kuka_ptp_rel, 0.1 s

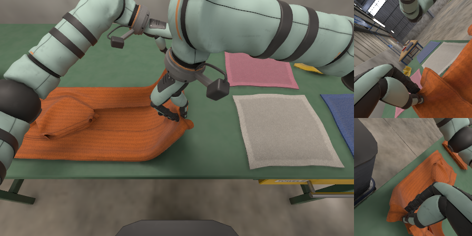R joints 95 40 -58 114 127 -102 36, 385 -1 985, 0 -33 -94, 0 94 -33, 3, tips 11 27 105, 17 41 105, 8 44 106. L joints 79 35 -39 72 129 -83 -24, 585 0 985, 0 -32 -95, -1 95 -32, 0, tips 13 -29 105, 18 -41 105, 7 -42 105. Torso joints 187. Base. Head 0 45. Camera 176 0 1293, 55 0 -83, 0 -100 0

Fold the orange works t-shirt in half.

R: PTP_REL {A1 2.64, A2 -2.25, A3 -0.41, A4 -2.80, A5 2.36, A6 -2.18, A7 0.95}
R: GRIP(0.0)
L: PTP_REL {A1 -0.48, A2 1.41, A3 1.48, A4 0.74, A5 1.92, A6 -0.54, A7 -0.28}
SET_torso({t1 -0.8})
